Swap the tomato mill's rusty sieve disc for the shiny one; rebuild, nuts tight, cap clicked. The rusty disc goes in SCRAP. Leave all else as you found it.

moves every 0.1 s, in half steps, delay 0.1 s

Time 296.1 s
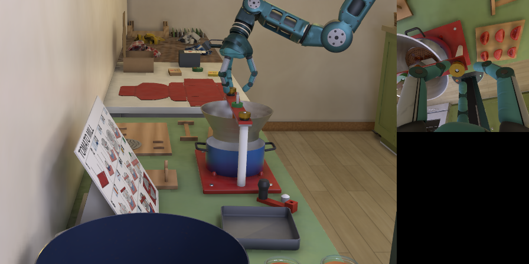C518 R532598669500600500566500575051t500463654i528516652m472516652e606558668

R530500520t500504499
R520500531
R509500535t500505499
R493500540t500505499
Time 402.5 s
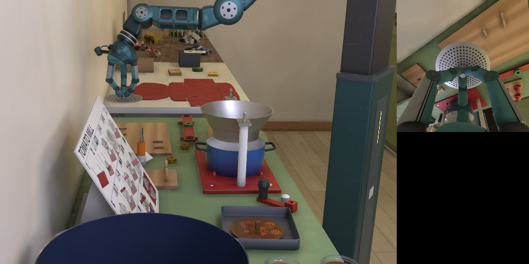C518 R446606679500600500582500557007t500489652i510506652m490506652e525541688

R589470453500488500500
R596476450500486500500
R596478450500486500500
R594482451499484498500i484490489m515491491
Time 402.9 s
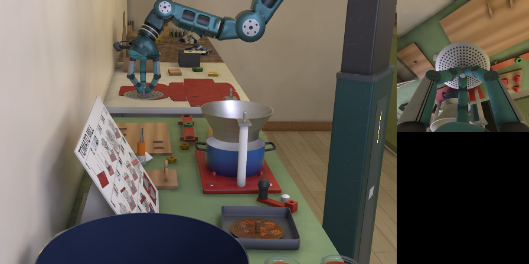C518 R464601670499600500577501564007t500489652i510506652m490506652e541553685

R594482451499482498500
R595484448499482498500
R595484448499480498500
R596486450499478498500
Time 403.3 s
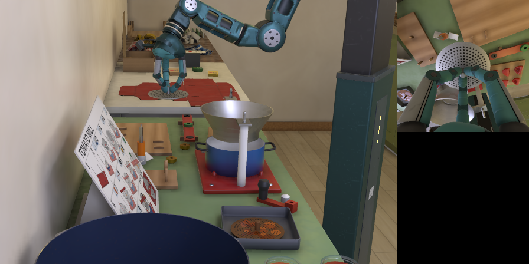C518 R484597659499600500569501573007t500489652i510506652m490506652e556561682

R596486450499476498500
R595488448499474498500
R593488449500474500500
R594490451500472500500
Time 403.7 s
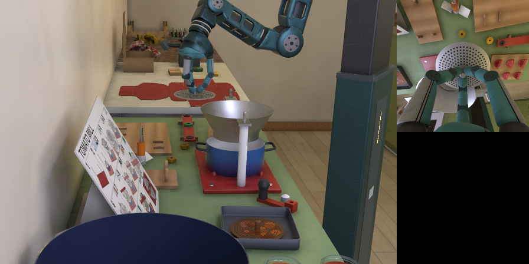C518 R503595648499600500555501584007t500489652i510506652m490506652e569564682

R596492450499468498500t500513493i484490490m514490491
R596496450499466498500i485490490m514490491
R589500453499466498500i484490490m514490491
R567512464499474498500i484490490m514490491
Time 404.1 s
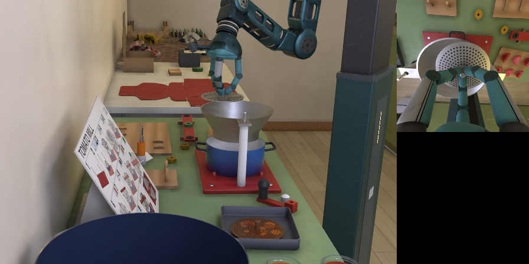C518 R525594637499600500532500595006t500489652i510506652m490506652e582566684

R544522477499482498500i484490490m514490491
R521518489i484489490m514490491
Ri484489490m514490491
R500500500i484489490m514490491
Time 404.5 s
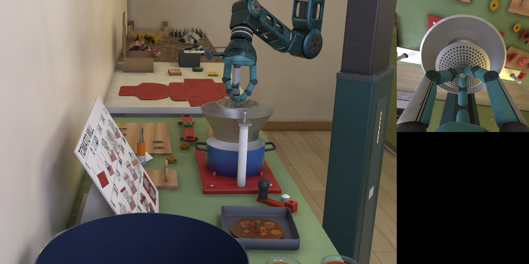C518 R531597633500600500524500597007t500489652i510506652m490506652e585566686

Ri484489489m514490491
R500504500i484489489m514490491
R498526501i484489489m514490491
R498550501i484489489m514490491
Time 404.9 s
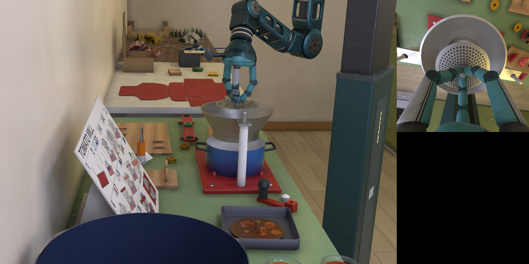C518 R531598633500600500524500597006t500489652i510506652m490506652e585566686

R501568502i484489489m514490491
R500572500i484489489m514490491
R501564502i484489489m514490491
R500548500i484489489m514490491
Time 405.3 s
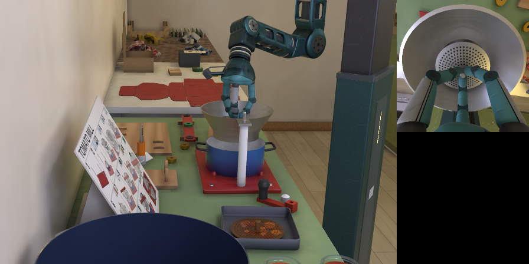C518 R531612634500600500524500597006t500489652i510506652m490506652e588566688

R500530500i485489489m514490491
R500520500i485489489m514490491
R500514500i485489489m514490491
R500512500i485489489m514490491
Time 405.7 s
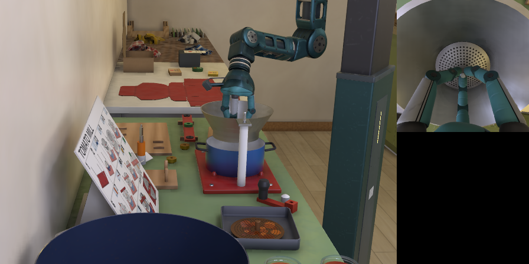C518 R531618634500600500524500597006t500489652i510506652m490506652e589566689

R500508500i485489490m514490491
Ri485489490m514490491
Ri485489490m514490491
Ri485489490m514490491
Rt500509496i488492493m511492494
Rt500503499i496497498m504497498
Rt500499500i501500500m499500500
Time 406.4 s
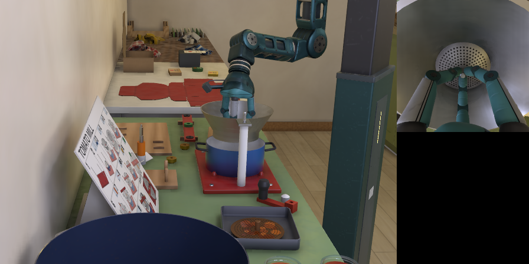C518 R531620633500600499524501597008t500488652i510506652m489506652e589566689

Rt500499500m499501500
Rt500498500i501501500m498501500
Rt500498500i502501500m498501500
Rt500494500i505503500m495503500
Rt500493500i507504500m494503500
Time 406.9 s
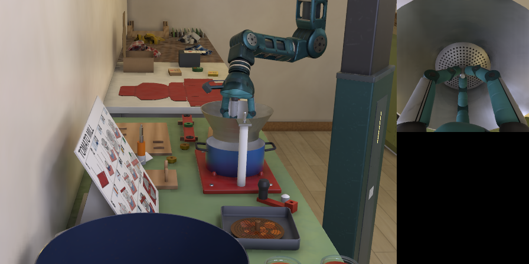C518 R531620634500600500524500597013t500485652i512507653m487507652e589566689

Ri505503500
hold
hold
R500498500
R500492500
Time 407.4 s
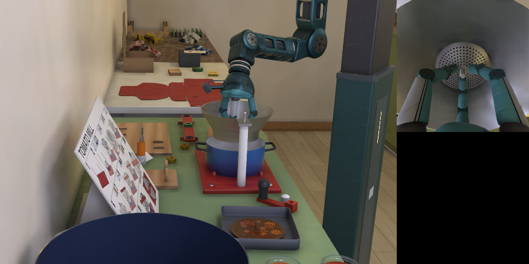C518 R531620634500600500524500597025t500479653i518510653m482510652e589566689

R500470500
R500448500
R500434500
R500430500
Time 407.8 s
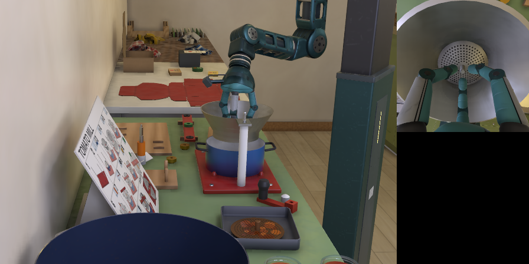C518 R531614634500600499524501597025t500479653i518510653m482510652e589566689

R496430500
R487432499502502499500
R457448501502510499500
R422466501502518499500
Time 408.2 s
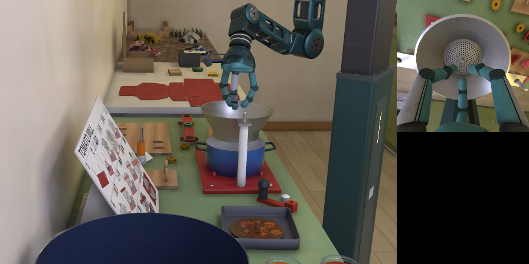C518 R530600634500600500524500597025t500479653i518510653m482511652e585566686

R398486505499524498500
R388500507500524500500
R387512512500522500500
R389518515501522502500
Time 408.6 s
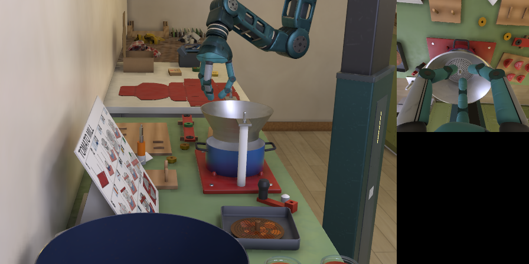C518 R511596635500600500539500592025t500479653i518510653m482511652e572564679

R391522519501520502500
R391526521501520502500
R392530523501518502500
R396536525499516503500
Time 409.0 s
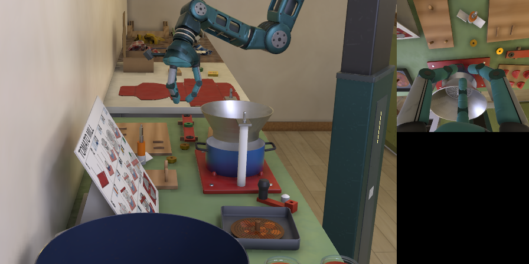C518 R488600638501600500552499585025t500479653i518510653m482511652e557560676

R399542528499516503500
R408550529499514503500
R433558522501510502500
R462560512501506502500
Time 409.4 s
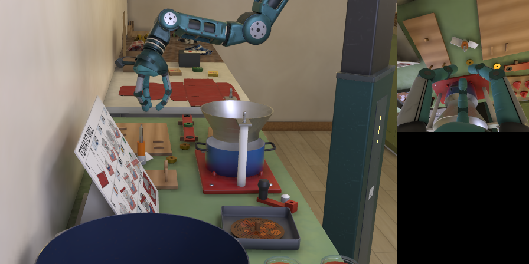C518 R468609644501600500561500579025t500479653i518510653m482511652e542553675

R485542504
hold
hold
hold
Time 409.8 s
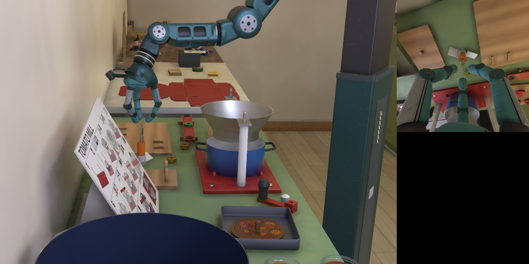C518 R462617646501600500564499577025t500479653i518510653m482511652e537550675

R500526500
R500552500
R500564500
R500556500
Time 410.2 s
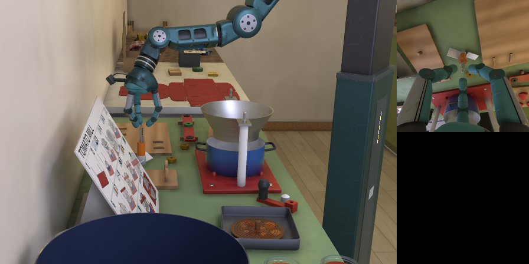C518 R462622646500600500563500577025t500479653i518510653m482511652e536549674

R500542500
R500528500
R500512500
hold
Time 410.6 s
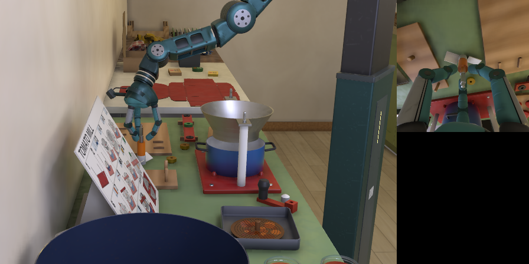C518 R462631646500600500563500577025t500479653i518510653m482511652e531545673

hold
Rt500503500i497498500m502499500
Rt500505500i495497500m504497500
Rt500505500
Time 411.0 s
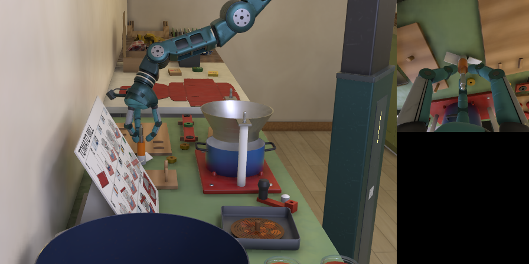C518 R462632646500600500563500577023t500480653i517510653m482510652e531545673

Rt500505500i495497500m504497500
Rt500505500i495497500m505497500
Rt500505500i495497500
Rt500505500i495497500m505497500
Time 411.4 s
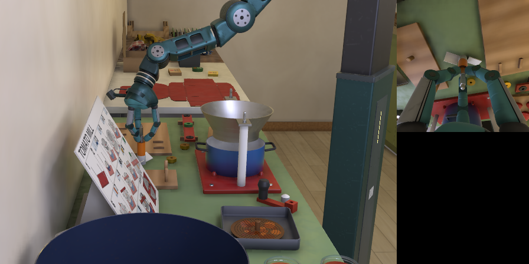C518 R462632646500600500563500577011t500486653i512507653m488507653e531545673

Rt500501499i498499499m501499499
R500502500t500504498i494496496m505497497
Rt500507496i490494493m509495494
Rt500509496i489494493m510494494
Rt500508496
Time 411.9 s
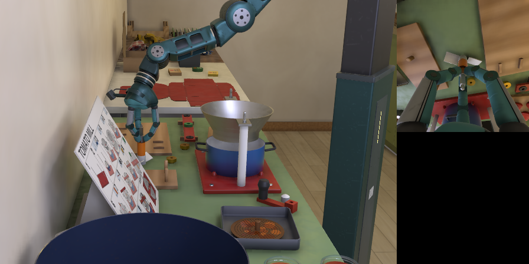C518 R462632646500600500563500577008t500488653i510506653m489506652e531545673

Rt500505497i493496496m506496497
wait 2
R500474500t500509496i489494494m510494494
R502444499i488493493m511494494
R507416497500498500500
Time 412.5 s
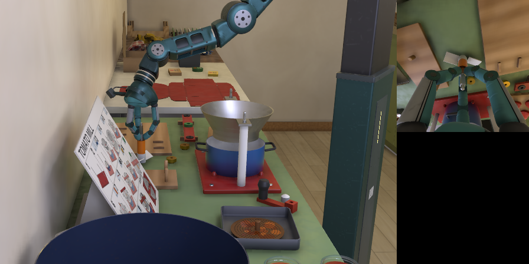C518 R462629646500600500563500577007t500488652i510506652m489506652e532546674

R515400496500496500500t500510495i487492492m512493493
R525394493500494500500t500511494i486491491m513492492
R535396489500494500500t500512494i484491490m515491491
R548402484500490500500t500513493
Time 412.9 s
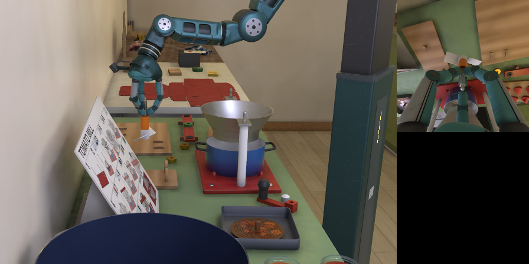C518 R466609645499600500561500579007t500488652i510506652m490506652e540552675

R559408481499488498500i484490490
R571420478501486497500
R579430477501484497500
R588440477499482498500
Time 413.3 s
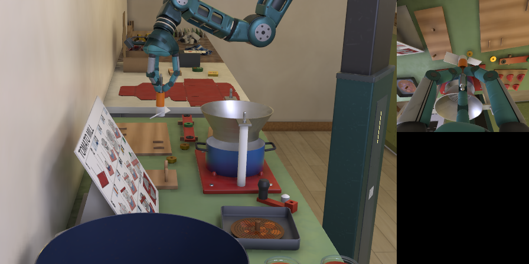C518 R479591641499600500554500584007t500488652i510506652m490506652e547556675

R593448479499480498500
R601458481500478500500
R602468480502476499500
R606478483501476497500
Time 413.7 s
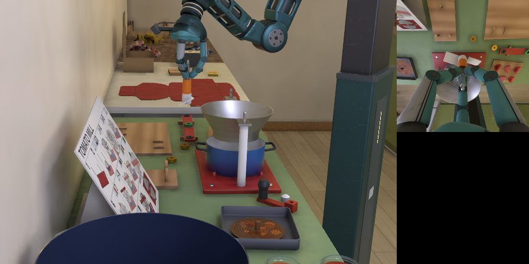C518 R498581637499600500542501591007t500488652i510506652m490506652e556559674

R607484486499474498500
R607492491499472498500
R604502494499470498500
R585520496499474498500
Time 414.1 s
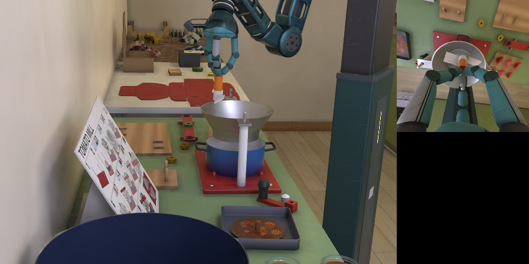C518 R520578634499600500524500597007t500488652i510506652m490506652e567563676

R560538498499482498500
R532550497499490498500
R511554500
R500536500
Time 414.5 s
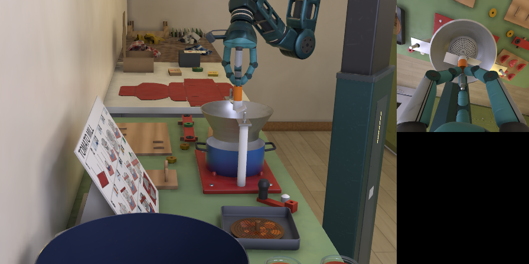C518 R531586633500600500513500599007t500488652i510506652m490506652e578565682

hold
R498500501500500500500
hold
R500502500
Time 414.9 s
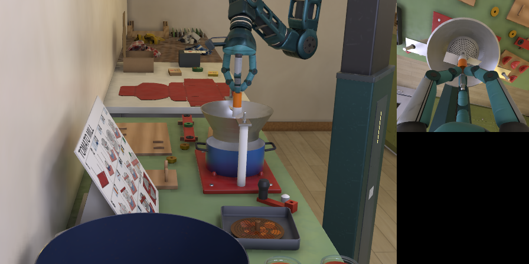C518 R531590634500600500513500599007t500488652i510506652m490506652e581565683

R500514500
R498526501
R498528501
R498524501
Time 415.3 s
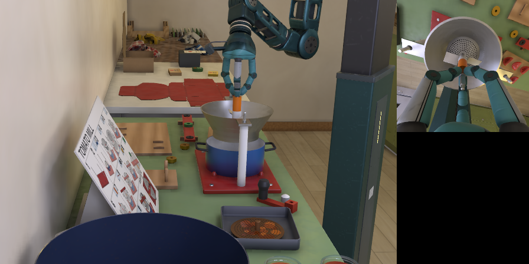C518 R531593634500600500513500599007t500488652i510506652m490506652e582566684

R501520502
R501520502
R500520500
R500520500
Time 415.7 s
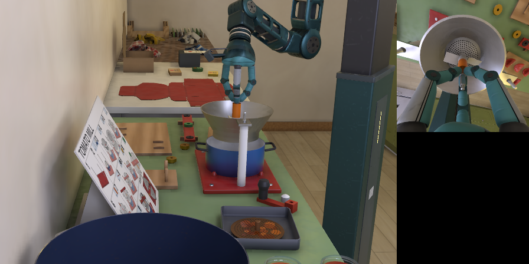C518 R531598634500600500513500599007t500488652i510506652m490506652e584566685

R500522500
R500524500
R500516500
hold
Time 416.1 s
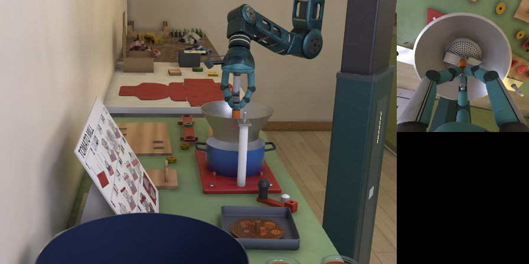C518 R531603634500600500513500599006t500488652i510506652m490506652e585566686

hold
Rt500510495i488492493m511493493
Rt500503499i496497498m504497498
Rt500499500i501500500m499500500
Rt500499500i501501500m499501500
Rt500498500i501501500m498501500
Rt500498500i502501500m498501500
Rt500494500i506503500m495503500
Rt500489500i510506500m491505500
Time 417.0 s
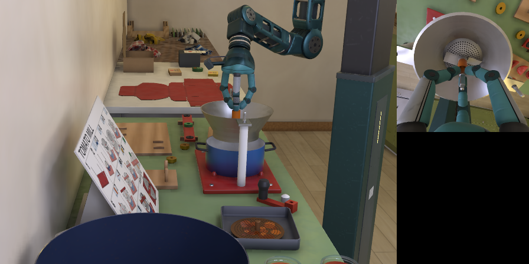C518 R531603634500600500513500599013t500485653i512507653m487507652e585566686

Rt500485500i514508500m487508500
Rt500483500i516509500m484509500
Rt500485500i514508500m486508500
hold
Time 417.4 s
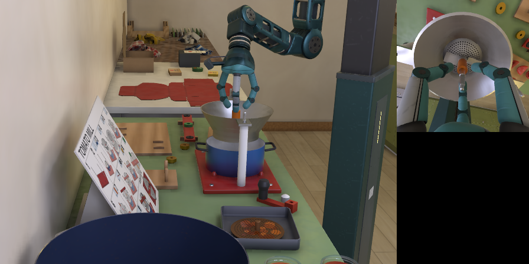C518 R531603634500600500513500599046t500468653i527516653m473515652e585566686

Rm495503500
hold
hold
R500498500
R500492500
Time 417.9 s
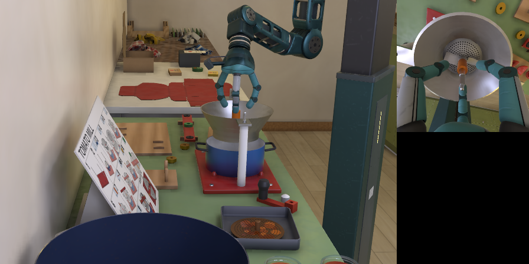C518 R531603634500600500513500599062t500461653i534519653m466519652e585566686

R500470500
R500450500
R500438500
R497440503
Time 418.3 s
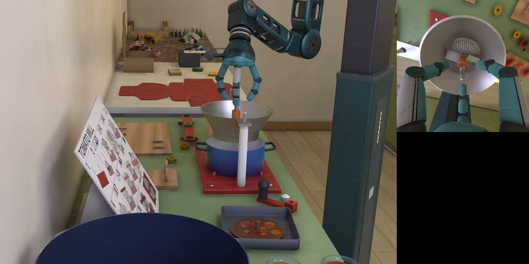C518 R531596634500600500513500599062t500461653i534519653m466520652e584566685

R483462521
R465488541
R451510563502504499500
R442522577502508499500
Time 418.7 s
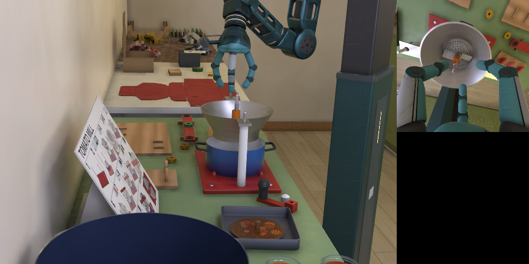C518 R526589639500600499513501599062t500461653i534519653m466520652e579565683

R441528586500514500500
R442530588501516502500
R447532588501516502500
R449534589503516501500
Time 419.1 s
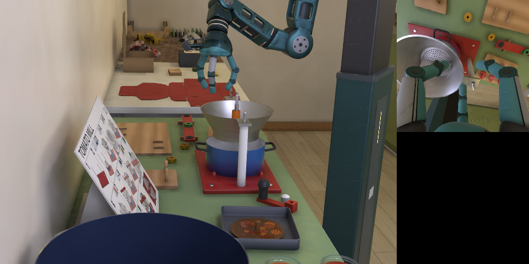C518 R514595657500600499523500597062t500461653i534519653m466520652e578565685

R453534592502516499500
R455536593503516501500
R458536594501516502500
R462536595501514502500
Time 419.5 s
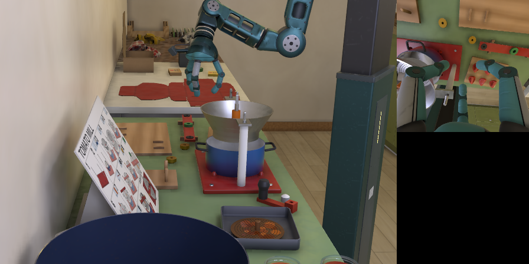C518 R505603676500600500534500594062t500461653i534519653m466520652e574565687

R465536596500512500500
R469538596502512499500
R472540597503512501500
R474542596503510501500
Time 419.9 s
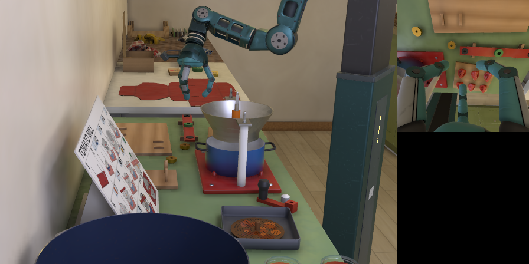C518 R498611696501600499542500591062t500461653i534519653m466520652e568564692

R478544596503508501500
R483544597501506502500
R487550595
R490554587
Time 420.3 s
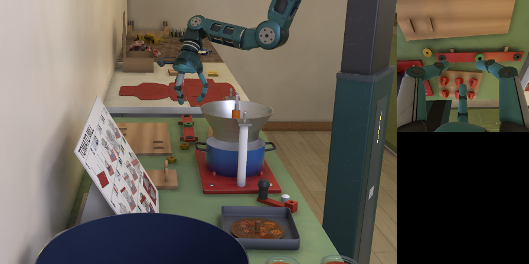C518 R494620717500600499547501588062t500461653i534519653m466520652e561561699

R493558564502498499500
R497556538502494499500
R500538515
hold
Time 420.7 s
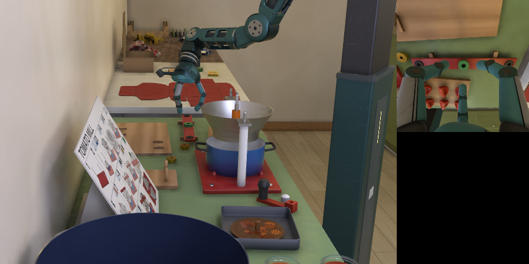C518 R493631729500600500545500589062t500461653i534519653m466520652e554557708

hold
hold
R502520499
R500540500
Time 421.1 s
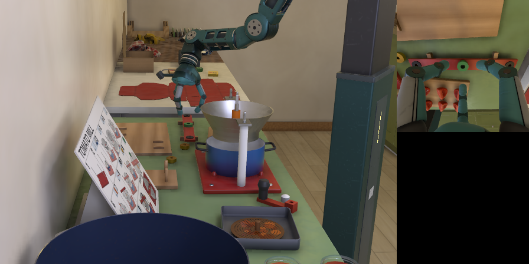C518 R493632729500600500545500590062t500461653i534519653m466520652e553556708

R498552501
R498552501
R500544500
R500534500
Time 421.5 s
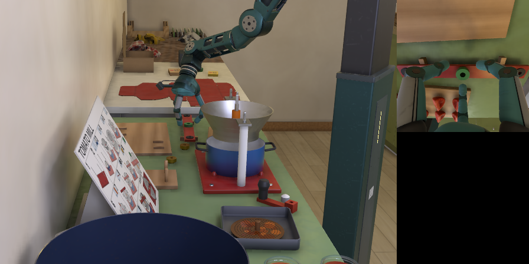C518 R493643729500600500545500590062t500461653i534519653m466520652e549554711

R500524500
R502518499500502500500
hold
hold
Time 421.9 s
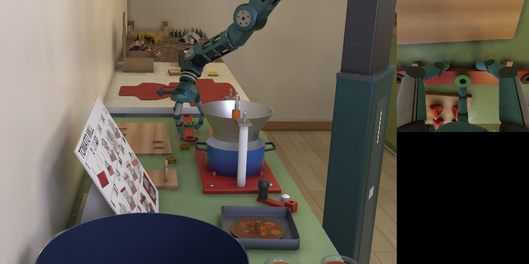C518 R493648728500600500545500589062t500461653i534519653m466520652e545550714

hold
R500500500t500505500i495497500m504497500
Rm508495500
Rt500505500m504498500
Rt500505500i495497500m504498500
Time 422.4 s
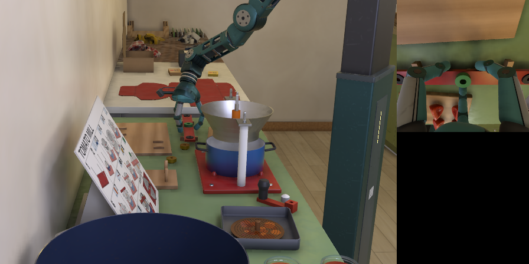C518 R493648728500600500545500589055t500464653i531518653m469518652e544550715

Rt500505500m499501500
Rt500503499i496497499m505497499
Rt500505498i492496497m510494497
Rt500507497i490494495m514492495
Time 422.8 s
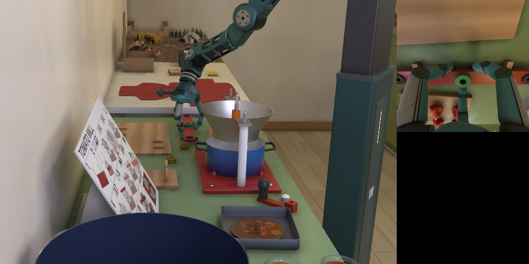C518 R493648728500600500545500589048t500469652i527516653m470517653e544550715

Rt500506498i491495496
Rt500507498i490495497m515492495
Rm513492496
Ri491495497
hold
R500492500
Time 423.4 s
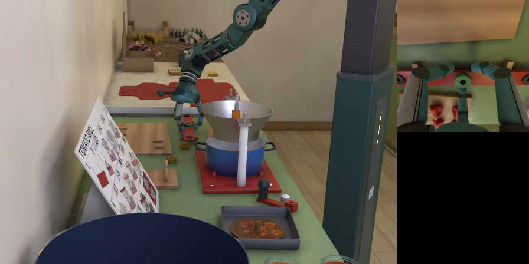C518 R493648728500600500545500589043t500472651i524514651m471517653e544550715

R500480500
R499468498500502500500
R500460496500510500500
R502446484500516500500
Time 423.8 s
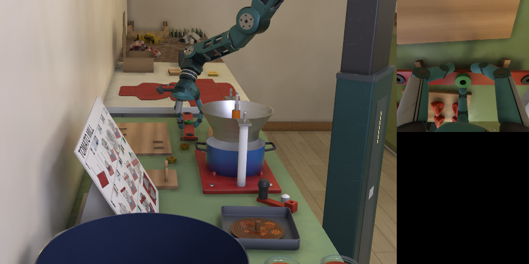C518 R493644729500600500546500589043t500472651i523513651m470517653e548553712

R504432470500520500500
R504426455500520500500
R504426444500520500500
R505432435500516500500
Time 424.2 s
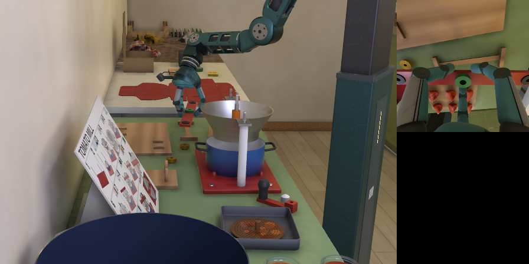C518 R494632723500600500557500582042t500473651i523513651m470517653e558560703

R507436431500512500500
R510440428500510500500
R514444426500508500500
R517448423500506500500
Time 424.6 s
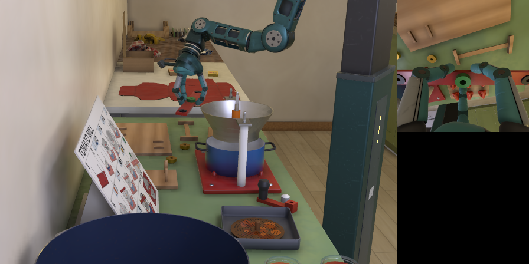C518 R495618709500600500565500576042t500473651i523513651m470517653e567563695

R517450423
R519452422
R521454421
R525456422498498501500
